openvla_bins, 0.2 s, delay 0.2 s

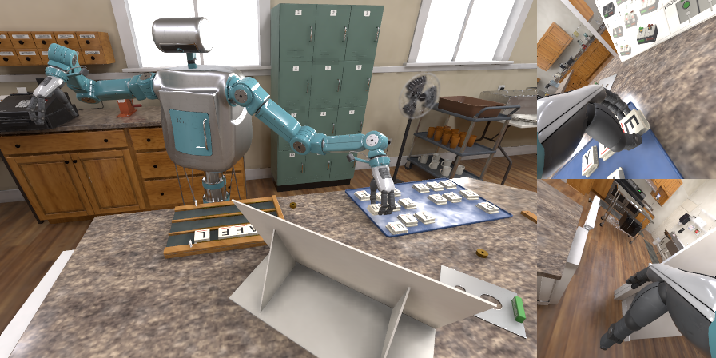R -765 -224 895, 0 88 48, -36 45 -82, 96, tips 15 -12 123, 21 106 124, 4 106 125. L 372 95 839, 2 89 45, -16 -45 88, 39, tips 15 -20 124, 21 -74 125, 4 -74 125. Base. Camera 542, -1 -88 -48

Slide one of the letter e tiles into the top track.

128 128 128 128 128 128 255 128 128 128 128 128 128 128 128 128 88 131 120 126 117 122 63 128 129 128 127 127 128 128 128 128 128 128 128
